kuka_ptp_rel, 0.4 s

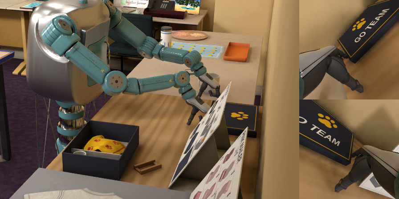R joints 56 -1 -44 57 3 -70 52, 648 -71 22, 0 1 -100, 98 -21 -1, 72, tips 15 -12 123, 15 106 124, 6 43 74. L joints 49 27 -42 76 27 -62 30, 630 230 21, 0 0 -100, -100 3 0, 71, tips 15 12 123, 15 -104 124, 6 -43 75. Torso joints 283. Base. Camera 943 -1842 865, -27 89 -38, 95 30 2

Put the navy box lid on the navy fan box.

R: PTP_REL {A1 -3.28, A2 1.96, A3 -0.34, A4 7.65, A5 -0.89, A6 -3.87, A7 0.93}
R: GRIP(71.2)
L: PTP_REL {A1 -2.81, A2 1.61, A3 0.25, A4 5.93, A5 -1.47, A6 -2.20, A7 2.61}
L: GRIP(70.4)
L: SET_index({index_x 1.0, index_y -0.4, index_z -0.3})
